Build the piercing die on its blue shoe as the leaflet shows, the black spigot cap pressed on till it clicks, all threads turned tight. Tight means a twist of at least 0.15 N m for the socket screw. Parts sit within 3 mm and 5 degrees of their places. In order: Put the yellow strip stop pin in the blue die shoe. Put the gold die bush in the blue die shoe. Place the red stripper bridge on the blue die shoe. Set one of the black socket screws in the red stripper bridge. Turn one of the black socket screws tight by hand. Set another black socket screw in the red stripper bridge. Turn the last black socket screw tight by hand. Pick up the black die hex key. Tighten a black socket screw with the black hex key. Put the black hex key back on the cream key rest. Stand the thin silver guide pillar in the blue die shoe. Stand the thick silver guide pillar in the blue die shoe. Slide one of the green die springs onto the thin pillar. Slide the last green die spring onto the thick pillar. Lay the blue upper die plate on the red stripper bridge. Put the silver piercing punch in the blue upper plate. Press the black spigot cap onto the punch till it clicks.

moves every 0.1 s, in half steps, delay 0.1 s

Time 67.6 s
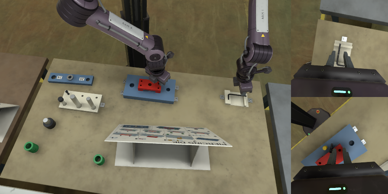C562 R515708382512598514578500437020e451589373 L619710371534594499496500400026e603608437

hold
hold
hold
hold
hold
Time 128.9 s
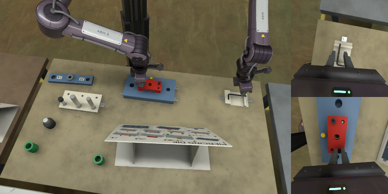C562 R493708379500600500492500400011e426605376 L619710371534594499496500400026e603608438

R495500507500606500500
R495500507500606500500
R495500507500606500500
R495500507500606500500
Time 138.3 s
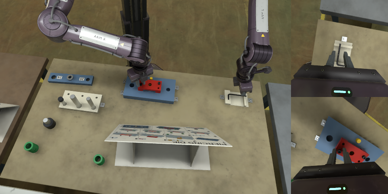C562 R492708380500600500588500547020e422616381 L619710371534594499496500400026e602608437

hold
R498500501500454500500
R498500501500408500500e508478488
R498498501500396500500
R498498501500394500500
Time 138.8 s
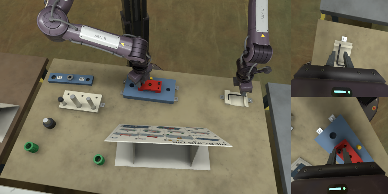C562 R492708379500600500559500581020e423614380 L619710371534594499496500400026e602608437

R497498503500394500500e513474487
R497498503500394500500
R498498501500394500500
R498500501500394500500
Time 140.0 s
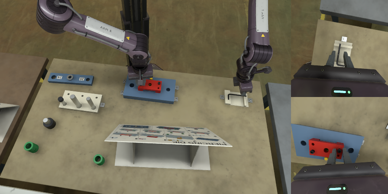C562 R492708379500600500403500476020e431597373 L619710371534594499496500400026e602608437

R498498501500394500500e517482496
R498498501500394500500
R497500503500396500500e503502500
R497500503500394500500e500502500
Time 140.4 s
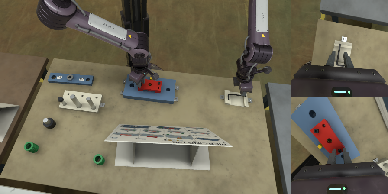C562 R492708379500600500451500413020e435592372 L619710371534594499496500400026e602608437

R497500503500394500500e500502500
R498498501500394500500e500502500
R498498501500394500500e503502500
R498498501500394500500e500502500
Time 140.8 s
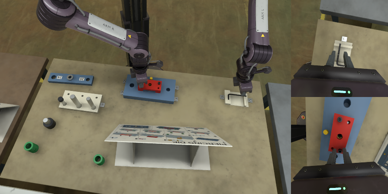C562 R492708379500600500529500404020e434592372 L619710371534594499496500400026e602608437

R498498501500394500500
R497500503500402500500
R498498501500440500500
R498498501500480500500
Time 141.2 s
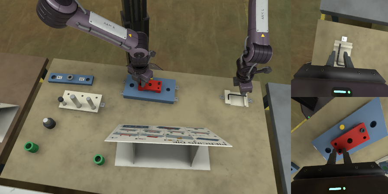C562 R492708380500600500586500449020e436590372 L619710371534594499496500400026e602608437

hold
R497500503500500500480
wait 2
R498498501
hold
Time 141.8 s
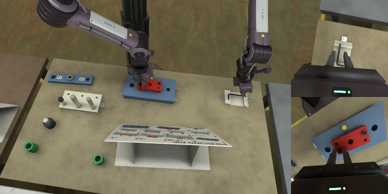C562 R492708380500600500588500452020e437589372 L619710371534594499496500400026e602608437

hold
hold
hold
R497498503501544502500
R497498503500590500500
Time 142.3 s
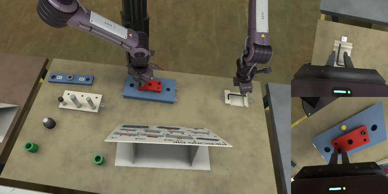C562 R493708379500600499588500452011e437589372 L619710371534594499496500400026e603608438

R497498503500606500500
R495498504502606499500
R495498504500606500500
R495498504500606500500
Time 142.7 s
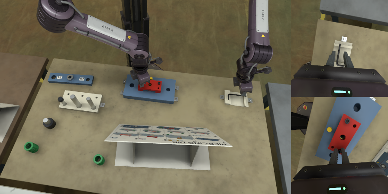C562 R493708379500600500532500405011e432596373 L619710371534594499496500400026e603608438

R495498504500606500500
R495498504500606500500
R495498507500606500500
R495498507500606500500
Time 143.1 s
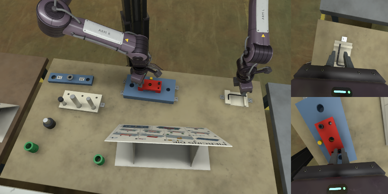C562 R493708379500600500453500412011e428602375 L619710371534594499496500400026e603608438

R495498507500606500500
R495498507500604500500e496520508
R495498507502604499500
R498498507502606499500
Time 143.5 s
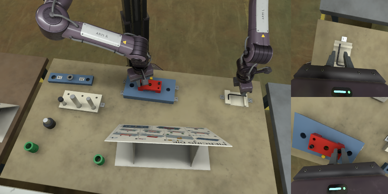C562 R492708379500600499404500473011e425608377 L619710371534594499496500400026e603608438

R498498507500606500500
R498498507502606499500
R498498507502606499500
R498498507502606499500e499518508
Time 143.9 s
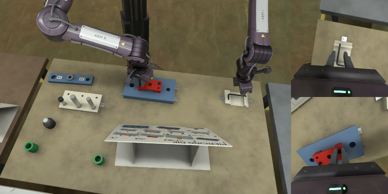C562 R492708379500600499414500552011e423613380 L619710371534594499496500400026e603608438

R498498507502606499500
R499498506500606500500e506504501
R499498506500606500500
R499498506502606499500e505496496
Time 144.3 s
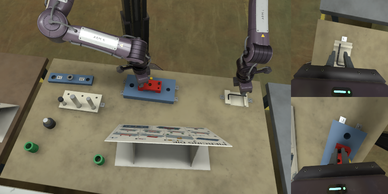C562 R492708379500600499479501598011e422616381 L619710371534594499496500400026e603608438

R499498506502606499500
R498498504500606500500e504498499
R498498504500606500500e505494496
R500500503500598500510
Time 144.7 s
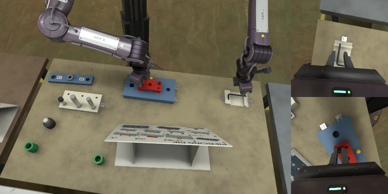C562 R492708379500600500557500582011e422616381 L619710371534594499496500400026e602608438

R500498503500560500509
R500498503499520498500
R498500501
R498500501500500500500
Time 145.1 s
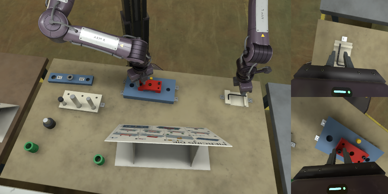C562 R492708380500600500588500548021e422617382 L619710371534594499496500400026e602608437

hold
hold
hold
hold
hold
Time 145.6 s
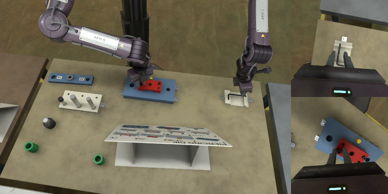C562 R492708380500600500588500548020e422617382 L619710371534594499496500400026e602608437

R498498501500454500500
R498498501500410500500
R498498501500396500500e509474485
R498498501500394500500
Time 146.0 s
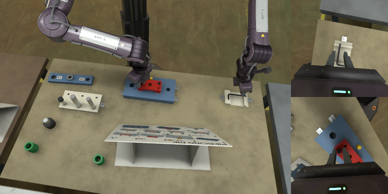C562 R492708380500600500559500580020e422616381 L619710371534594499496500400026e602608437

R498498501500394500500
R497500503500394500500
R497500503500394500500
R498498501500394500500e515474487
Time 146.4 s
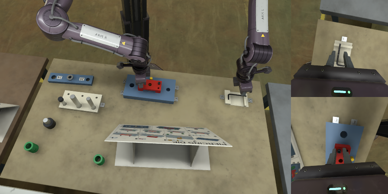C562 R492709379500600500482500598020e424611378 L619710371534594499496500400026e602608437

R498498501500394500500
R498498501500394500500
R500498503500394500500e517474489
R498498501500394500500
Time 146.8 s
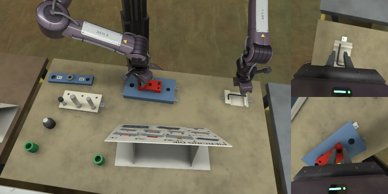C562 R492708379500600500416500555020e426605376 L619710371534594499496500400026e602608437

R497498503500394500500
R497498503500394500500
R498498501500394500500e524470491
R498500501500394500500
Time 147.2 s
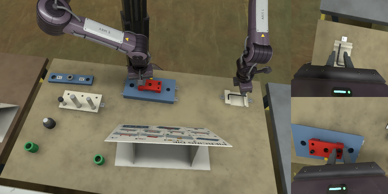C562 R492708380500600500403500476020e429600374 L619710371534594499496500400026e602608437

R498498501500394500500
R498498501500394500500
R498498501500394500500e513486497
R498498501500394500500e507496499
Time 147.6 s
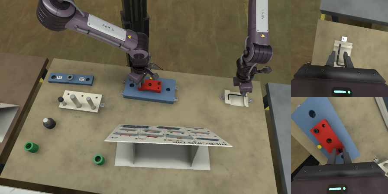C562 R492708379500600500450500413020e434593372 L619710371534594499496500400026e602608437

R497500503500394500500e504496499
R497500503500394500500e503502500
R498498501500394500500e503502500
R498498501500394500500e503502500
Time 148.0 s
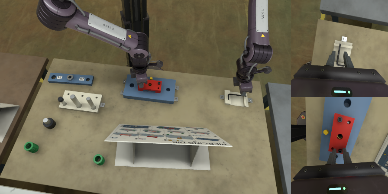C562 R492708380500600500529500404020e435592372 L619710371534594499496500400026e602608437

R498500501500394500500
R497500503500402500500
R498498501501440502500
R498498501501480502500
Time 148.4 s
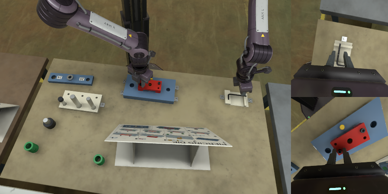C562 R492709380500600500586500449020e436590372 L619710371534594499496500400026e602608437

hold
R497498503499500498480
hold
hold
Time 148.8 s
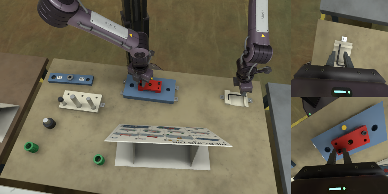C562 R492708380500600500588500453020e437589372 L619710371534594499496500400026e602608437

hold
hold
hold
hold
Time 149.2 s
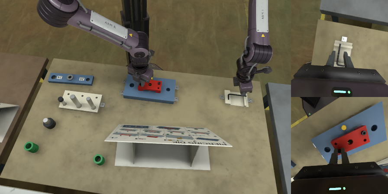C562 R493708379500600499588500452011e437589372 L619710371534594499496500400026e602608437

hold
R497500503500546500500
R497500503500590500500
R497500503500604500500
R495500504500606500500
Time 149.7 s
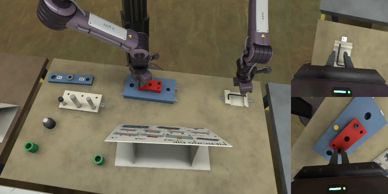C562 R493708379500600499560500420010e435592372 L619710371534594499496500400026e602608437

R495500504500608500500
R495500504502608499500
R495500504500606500500
R495500504500606500500
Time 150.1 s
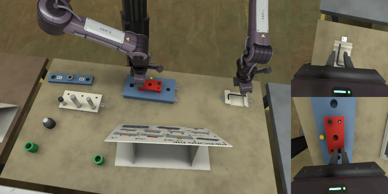C562 R493708379500600500482500402010e430599374 L619710371534594499496500400026e603608438

R494500505500606500500
R495500507500606500500
R495500507500606500500
R495502507500606500500e494522508
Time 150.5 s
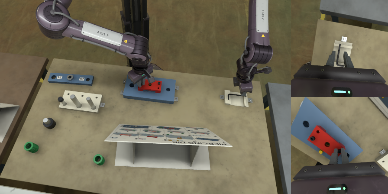C562 R493708379500600499416500445010e426605376 L619710371534594499496500400026e603608438

R495502507502606499500
R496502508502606499500
R498502507500606500500
R498502507502606499500
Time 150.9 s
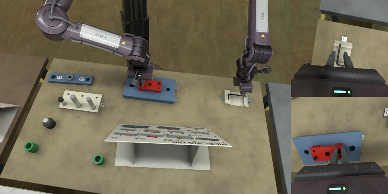C562 R492708379500600499403500523010e424610378 L619710371534594499496500400026e603608438

R498502507502608499500
R498502507502606499500e500520510
R498502507502606499500
R499502506502606499500e504506502
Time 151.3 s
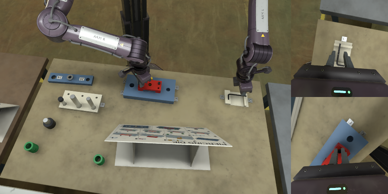C562 R492708379500600499450501587010e422615381 L619710371534594499496500400026e602608437

R499502506502606499500
R499502506500606500500e506502501
R499502506500608500500e506498498
R501502504502606499500e505496496
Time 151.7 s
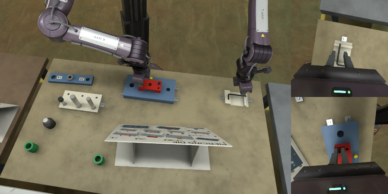C562 R492708379499600499529501596010e422616382 L619710371534594499496500400026e602608437

R500502503502606499500e503500497
R500502503499600498510
R500502503499562498500
hold
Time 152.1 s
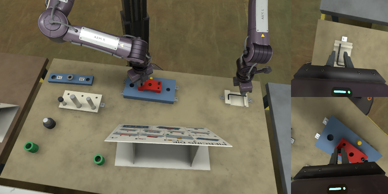C562 R492708379500600499586501551010e422617382 L619710371534594499496500400026e602608437

hold
R498500501500500500500
hold
hold
R498498501500454500500
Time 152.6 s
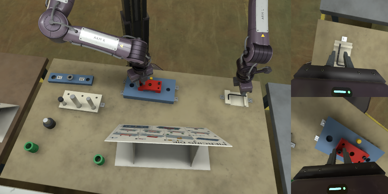C562 R492709380500600500588500547020e422618382 L619710371534594499496500400026e602608437

R498498501500410500500e508478488
R498498501500394500500
R498498501500394500500
R500498503500394500500
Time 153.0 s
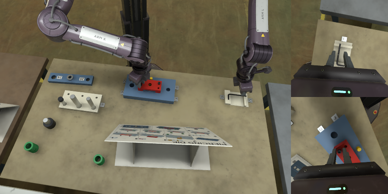C562 R492709379500600500551500586020e423614380 L619710371534594499496500400026e602608437

R500498503500394500500e513476487
R498498501500394500500
R498498501500394500500
R498500501500394500500e515474487
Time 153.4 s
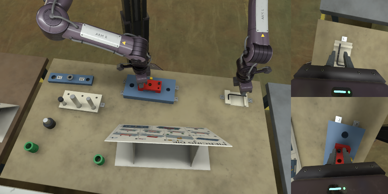C562 R492709380500600500472500596020e425609378 L619710371534594499496500400026e602608437

R497500503500394500500
R498498501500394500500
R498498501500394500500
R498498501500394500500e518472490
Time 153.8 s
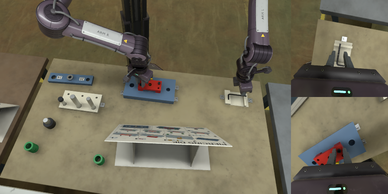C562 R492709379500600500411500546020e427604375 L619710371534594499496500400026e602608437

R498498501500394500500
R497498503500394500500
R497500503500394500500
R498500501500394500500e525470493
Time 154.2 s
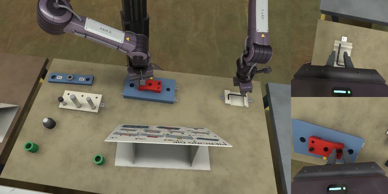C562 R492709379500600500406500467020e431598374 L619710371534594499496500400026e602608437

R498498501500394500500
R498498501500394500500e513486497
R498498501500394500500e500502500
R497498503500396500500e503502500
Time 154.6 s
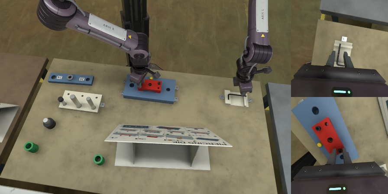C562 R492709379500600500460500408020e435593372 L619710371534594499496500400026e602608437

R497500503500396500500e503502500
R498500501500394500500e503502500
R498498501500394500500e503502500
R498498501500394500500
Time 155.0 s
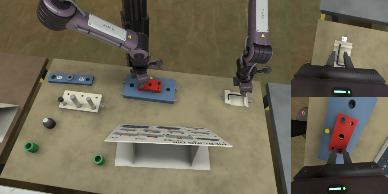C562 R492709380500600500538500408020e434593372 L619710371534594499496500400026e602608437

R498498501500400500500
R498498501500438500500
hold
R497500503500498500500
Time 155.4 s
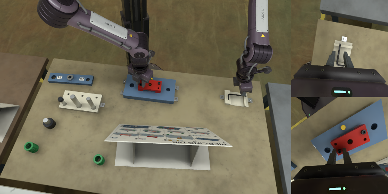C562 R492709379500600500587500451020e437589372 L619710371534594499496500400026e602608437

R496498501500500500480
hold
R498498501
hold
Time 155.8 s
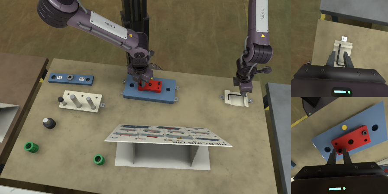C562 R492709379500600500588500453014e437589372 L619710371534594499496500400026e602608437

hold
hold
R497500503500546500500
R497502503500590500500
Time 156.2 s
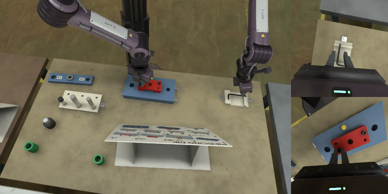C562 R492708379500600500586500448010e437589372 L619710371534594499496500400026e602608437

R497502503500606500500
R497502503500606500500
R495502504500606500500
R495502504500608500500
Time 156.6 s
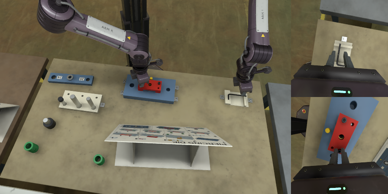C562 R493708379500600500523500403010e432596373 L619710371534594499496500400026e602608437

R495502504500608500500
R497502505499608498500
R497502505499606498500
R497502505500606500500e491524508
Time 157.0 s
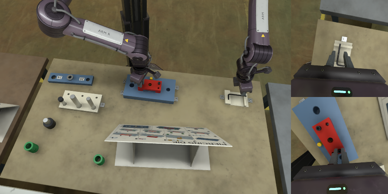C562 R493708379500600499445499417010e428602375 L619710371534594499496500400026e603608438

R497502505502608499500
R497502505502608499500
R497502505500606500500
R497502505500606500500
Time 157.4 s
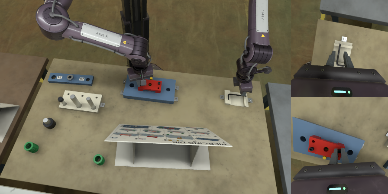C562 R492708379500600499401500483010e425608377 L619710371534594499496500400026e603608438

R497502505502608499500
R497502505502608499500e496520511
R497502505500606500500
R497502505500606500500
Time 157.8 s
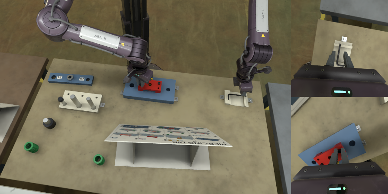C562 R492709379500600500420500560010e423613380 L619710371534594499496500400026e602608438

R498502507502608499500
R498502504502608499500e501510504
R498502504500606500500e504502499
R498502504500606500500e506498498
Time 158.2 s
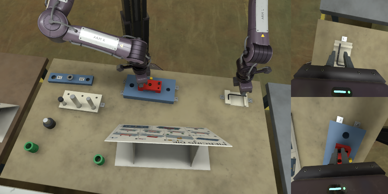C562 R492709379500600500488500599010e422617382 L619710371534594499496500400026e602608437

R498502504500608500500e503498497
R498502504500606500500e503504500
R498502504500606500500e503502500
R498502504500600500510
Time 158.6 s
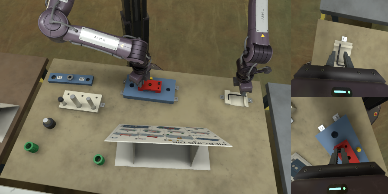C562 R492709379500600500564500577010e422617381 L619710371534594499496500400026e602608437

R498502504500562500500
hold
hold
R498502504500500500500
